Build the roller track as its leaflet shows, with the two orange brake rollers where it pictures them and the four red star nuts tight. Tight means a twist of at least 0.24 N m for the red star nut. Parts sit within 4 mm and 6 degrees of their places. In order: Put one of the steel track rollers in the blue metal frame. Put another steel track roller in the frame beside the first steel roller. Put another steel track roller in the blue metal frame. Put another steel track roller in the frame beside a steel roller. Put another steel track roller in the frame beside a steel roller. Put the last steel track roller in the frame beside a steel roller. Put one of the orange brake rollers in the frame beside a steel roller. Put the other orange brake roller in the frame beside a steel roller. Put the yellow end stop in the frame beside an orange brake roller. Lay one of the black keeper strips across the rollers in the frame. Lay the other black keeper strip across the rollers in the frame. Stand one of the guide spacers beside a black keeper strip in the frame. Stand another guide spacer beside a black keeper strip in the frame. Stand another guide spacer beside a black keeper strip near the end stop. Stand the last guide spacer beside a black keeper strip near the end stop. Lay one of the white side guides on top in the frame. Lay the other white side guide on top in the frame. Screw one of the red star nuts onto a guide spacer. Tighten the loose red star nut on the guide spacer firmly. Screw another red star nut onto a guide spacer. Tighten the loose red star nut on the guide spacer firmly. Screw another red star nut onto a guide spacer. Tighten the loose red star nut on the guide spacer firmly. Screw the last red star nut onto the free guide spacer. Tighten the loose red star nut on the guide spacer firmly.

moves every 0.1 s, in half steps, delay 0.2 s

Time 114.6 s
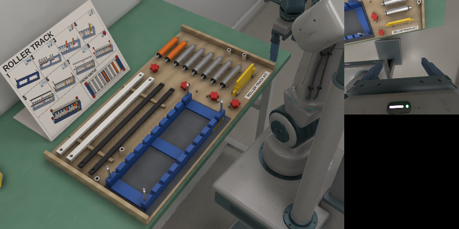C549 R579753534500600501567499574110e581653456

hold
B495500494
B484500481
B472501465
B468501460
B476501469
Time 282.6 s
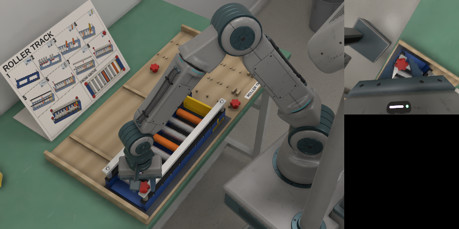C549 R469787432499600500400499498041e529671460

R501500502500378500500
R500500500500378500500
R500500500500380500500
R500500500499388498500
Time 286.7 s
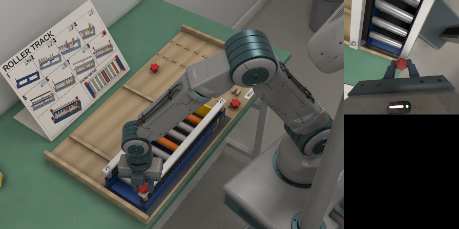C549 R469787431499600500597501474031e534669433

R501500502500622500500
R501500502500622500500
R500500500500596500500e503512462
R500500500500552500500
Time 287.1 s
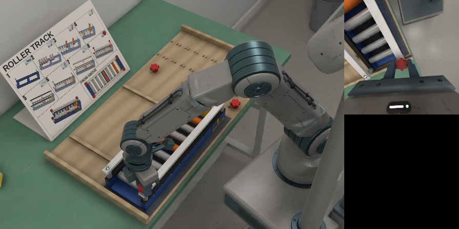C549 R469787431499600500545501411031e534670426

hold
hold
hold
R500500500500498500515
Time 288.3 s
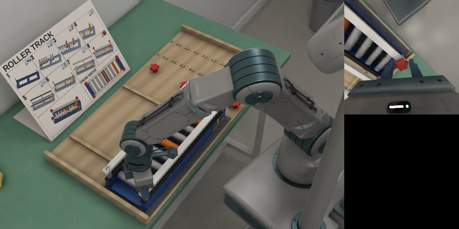C549 R469787432499600500532501405041e535671423

R500500500500380500500
R500498500499380498500
R500498500499380498500
R500500500500378500500
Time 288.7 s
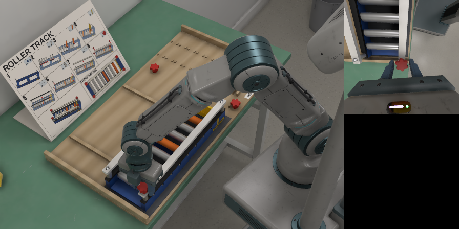C549 R469787432499600501592501461041e534669430

R501500502498378501500
R503500500500378500500
R500500500500380500500
R500500500500380500500
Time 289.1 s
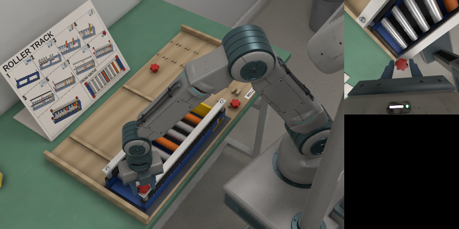C549 R469787432499600500594501533041e533668437

R500498500499380498500
R501498502500380500500
R500500500500378500500
R500500500500378500500
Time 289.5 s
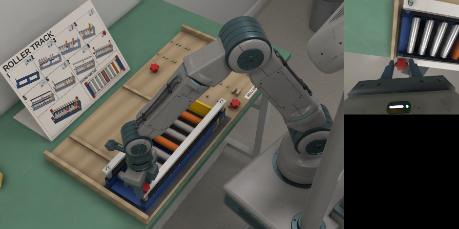C549 R469787432499600500529500596041e532668444

R500500500500380500500
R500500500500380500500
R502502499500380500500
R500500500500378500500e492506529
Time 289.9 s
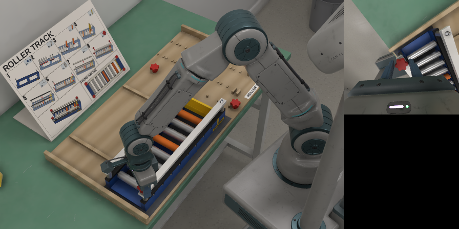C549 R469787432499600500458499591041e531669451

R501500502500378500500
R500498500500378500500
R500500500500380500500
R500500500500380500500
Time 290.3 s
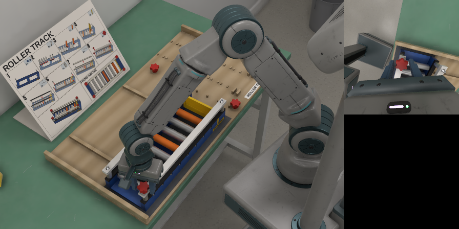C549 R469787432499600500404499529041e529670457

R500500500500380500500
R500500500500380500500
R498500501500380500500
R500500500500378500500
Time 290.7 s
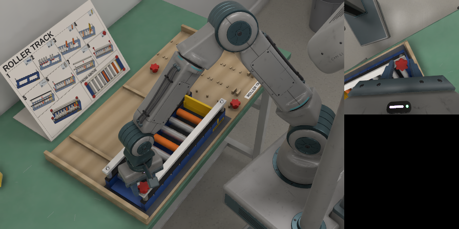C549 R469787431499600500420500440041e527672465

R500500500500378500500
R500500500500404500500
R501500502500450500500
hold
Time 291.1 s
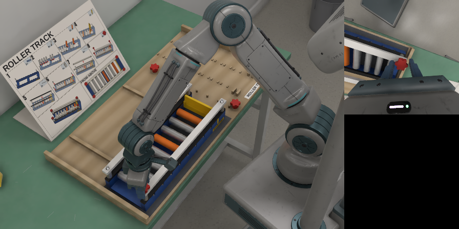C549 R469787432499600501491501400041e525676474

R502500499
hold
R500500500499500498460
hold
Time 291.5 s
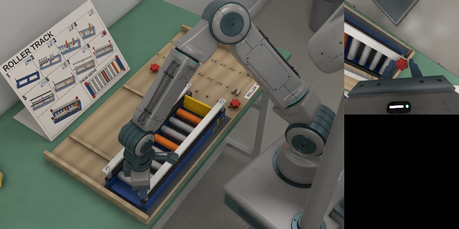C549 R469787432499600501503501400041e525677476

hold
hold
R500500500498508501500
R500500500500546500500
R500500500500590500500
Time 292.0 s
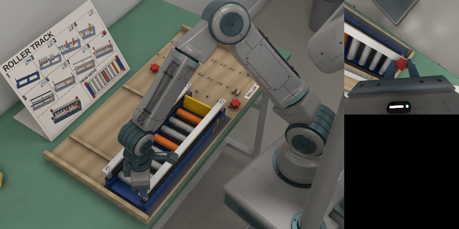C549 R469787432500600501503501400031e524678476

R500500500500616500500
R500500500500620500500
R500500500500620500500
R500500500500622500500
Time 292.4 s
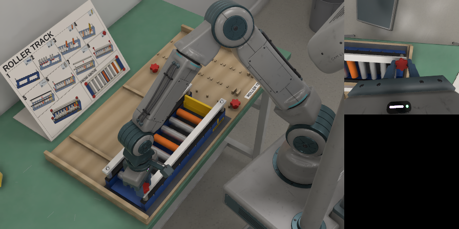C549 R469787432500600500445500416031e526675471

R500500500500622500500
R500500500500622500500
R500500500500620500500
R500500500500620500500
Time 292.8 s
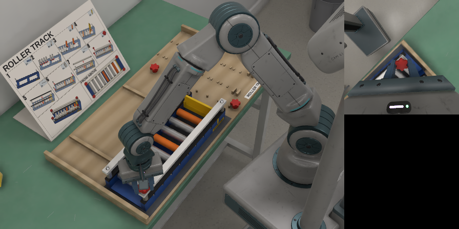C549 R469787432500600500401500484031e528672463

R500500500500620500500
R500500500502622499500
R500500500502622499500
R500500500502622499500
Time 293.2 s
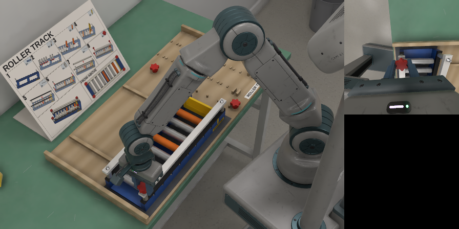C549 R469787432499600500416499554031e529670455

R500500500502620499500
R500500500500620500500
R500500500500620500500
R500500500500622500500
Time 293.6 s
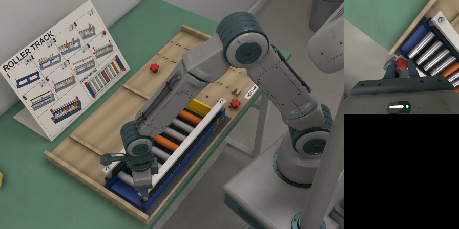C549 R469787432499600500495500600031e531669448

R500500500500622500500
R500500500499622498500
R500500500499620498500
R500500500499620498500
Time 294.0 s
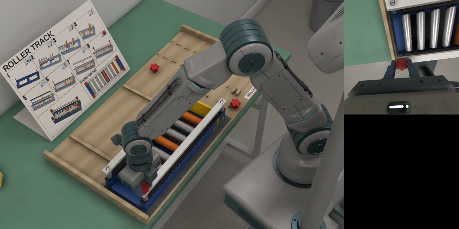C549 R469787432499600500563500578031e532668442

R500500500500622500500
R500500500500622500500
R500500500500622500500
R500500500500620500500e507508459
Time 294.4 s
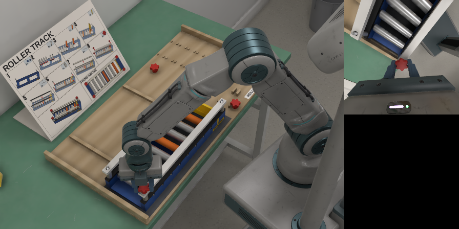C549 R469787432499600500600501495031e533669435

R500500500500620500500
R500500500500620500500
R500500500500622500500
R500500500500614500500e504512456
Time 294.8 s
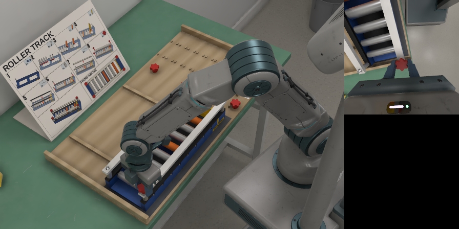C549 R469788431499600500563501422031e534670428

R500500500500574500500
R500500500500532500500
hold
hold
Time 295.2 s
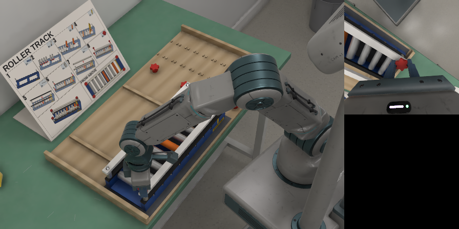C549 R469788431499600500504500400031e535672420

R500500500500498500515
R500500500500498500510
hold
hold
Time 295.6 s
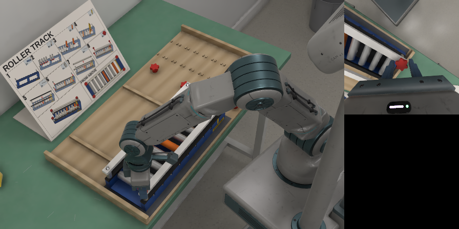C549 R469788431499600500503500400047e535672420

R501500502500492500500
R501500502500454500500
R501500502500410500500
R500500500500386500500
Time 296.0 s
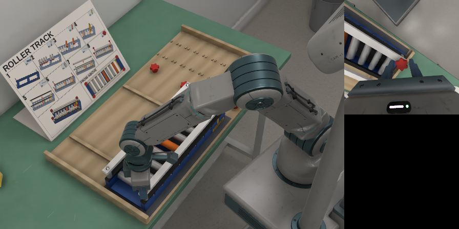C549 R469788431499600500508500400041e535672420

R500500500500380500500
R500500500500378500500
R500500500499378498500
R500498500499380498500
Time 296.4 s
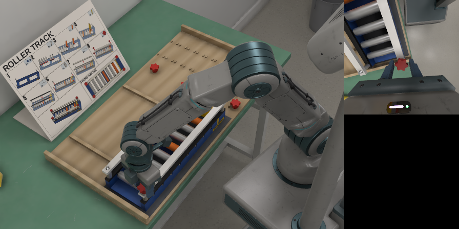C549 R469788431499600501575501434041e534670426

R500498500498380501500
R500500500498378501500
R501500502500378500500
R500500500500380500500
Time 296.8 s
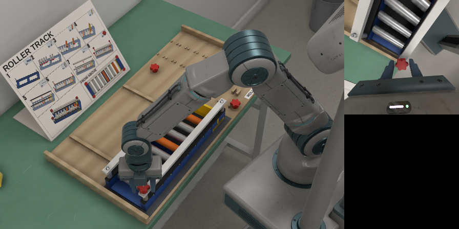C549 R469788431499600500599501512041e533669434

R500500500500380500500
R500500500500380500500
R500500500500380500500e495500526
R500498500500378500500
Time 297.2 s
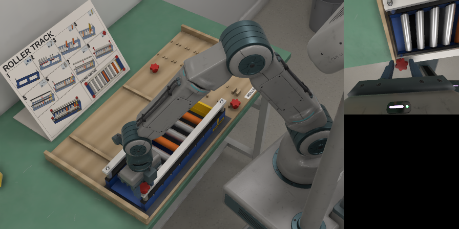C549 R469788432499600500557500582041e532668441

R503500500500378500500
R501500502500380500500
R500500500500380500500
R500500500500380500500
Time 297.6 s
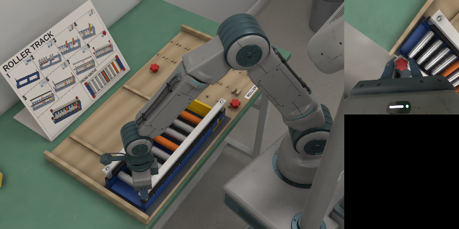C549 R469788432499600500477500597041e531669447

R500500500500378500500
R501500502500378500500
R500500500500380500500
R500500500500380500500
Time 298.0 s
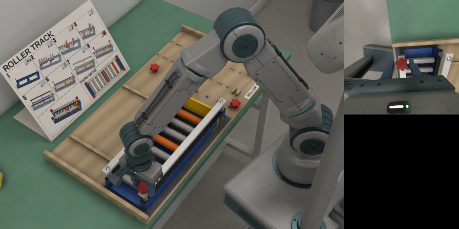C549 R469788432499600500412499548041e530669454

R500500500500380500500
R500500500500378500500
R501500502500378500500
R500500500500380500500e491512535
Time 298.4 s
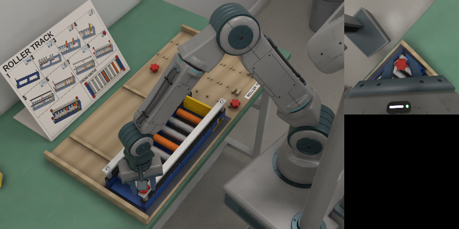C549 R469788432499600500405500468041e528671461

R500500500500380500500
R502500499500380500500
R500500500498386501500
R500500500498426501500
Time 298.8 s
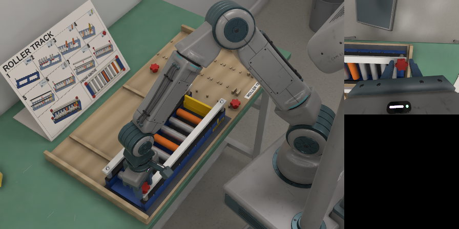C549 R469788431499600501461500408041e526674469

R500500500500468500500
hold
hold
hold
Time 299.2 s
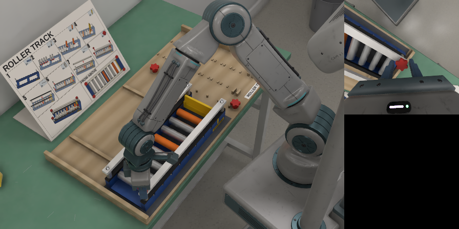C549 R469788432499600501504501400041e525677475

R500498500500502500460
hold
hold
hold
R500500500500524500500
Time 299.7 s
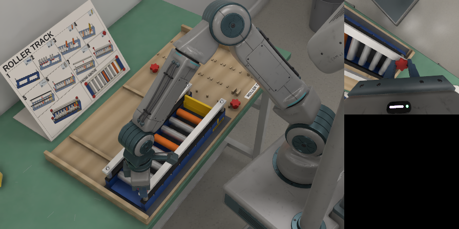C549 R469788432499600501503501400032e525677475

R500500500500568500500
R500500500500604500500
R500500500500618500500
R500500500500618500500
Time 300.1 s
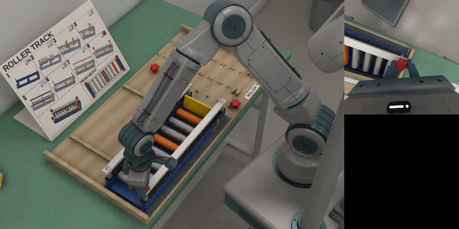C549 R469788432499600501474500403031e525676472

R500500500500618500500
R500500500500620500500
R500500500500620500500
R500500500500618500500
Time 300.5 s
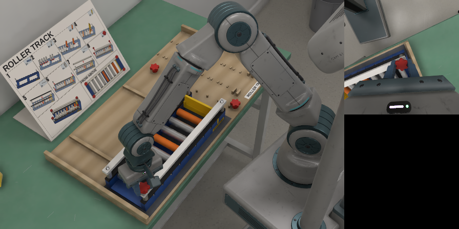C549 R469788432499600500412500453031e527672464

R500500500500618500500
R500500500500620500500
R500500500500620500500
R500500500500618500500
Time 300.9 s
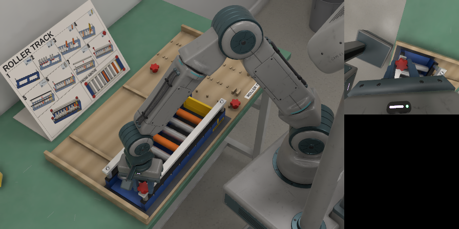C549 R469788432499600500405499533031e529670457

R500500500500618500500
R500500500500620500500
R500500500500620500500
R500500500500620500500
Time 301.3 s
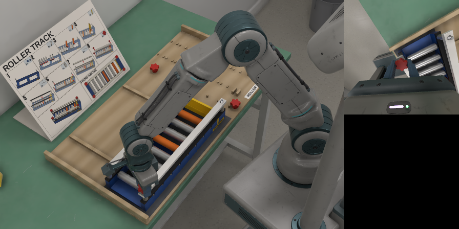C549 R469788432499600500450500587031e530669450

R500500500500618500500
R500500500500618500500
R500500500500618500500
R500500500500620500500
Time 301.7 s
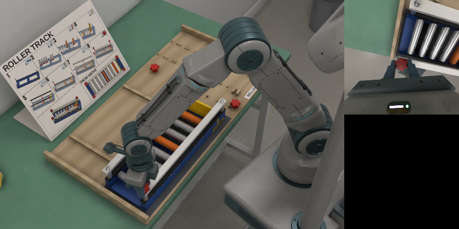C549 R469788432499600500540500592031e531668444

R500500500500620500500
R500500500500620500500
R500500500500618500500
R500500500500618500500
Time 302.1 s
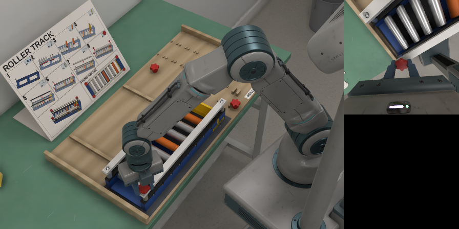C549 R469788432499600500594501533031e532669437

R500500500500618500500
R500500500500614500500e507508459
R500500500500606500500
R500500500500598500500
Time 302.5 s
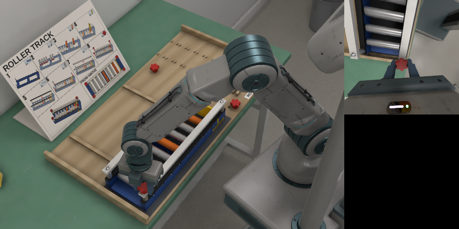C549 R469788431499600500589501454031e533669431

R500500500500594500500
R500500500500584500500
R500500500500570500500
R500500500500552500500
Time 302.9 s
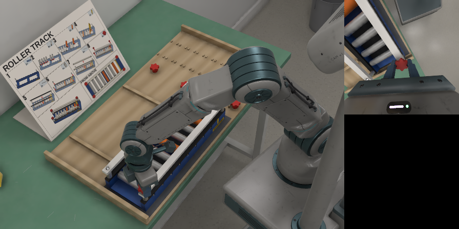C549 R469788431499600500541500409031e534671424

R500500500500538500500
R500500500500524500500
hold
hold
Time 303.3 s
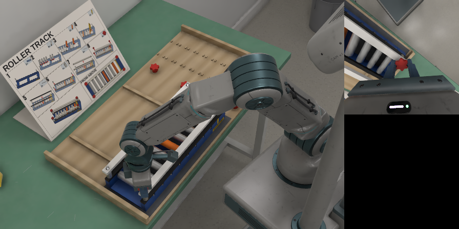C549 R469788431499600500510500400031e535672420

R500500500500504500514
R500500500500504500510
hold
hold
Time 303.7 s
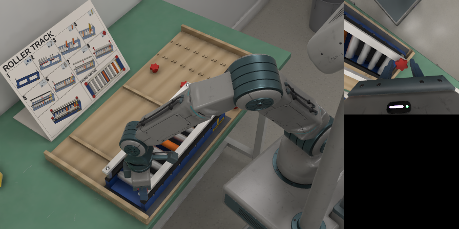C549 R469788431499600500507500400045e535672420

R501494502
R502466503500498500500
R507438509500490500500
R526432533500460500500
